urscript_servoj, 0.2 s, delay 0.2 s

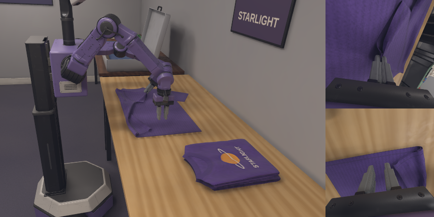R joints 150 14 -15 102 8 -52 -92, 481 -400 903, 0 0 -100, -100 0 0, 25. L joints 94 2 46 38 99 132 -113, 522 117 834, -65 0 -76, -76 0 65, 3. Torso joints 687. Base. Camera 117 -1516 1494, 28 86 -42, 96 -28 6
servoj([2.6110, 0.2511, -0.2672, 1.7864, 0.1364, -0.9107, -1.6118]) # right
rq_move(188) # right
servoj([1.6390, 0.0410, 0.7947, 0.6640, 1.7227, 2.2984, -1.9756]) # left
rq_move(247) # left
set_torso([0.687])
set_base([0.000, 0.000, 0.0000])

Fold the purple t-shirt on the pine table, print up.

servoj([2.6196, 0.2320, -0.2658, 1.8343, 0.1255, -0.8709, -1.6097]) # right
rq_move(136) # right
servoj([1.6320, 0.0345, 0.7892, 0.6467, 1.7186, 2.3075, -1.9902]) # left
rq_move(246) # left
set_base([0.000, 0.000, 0.0003])
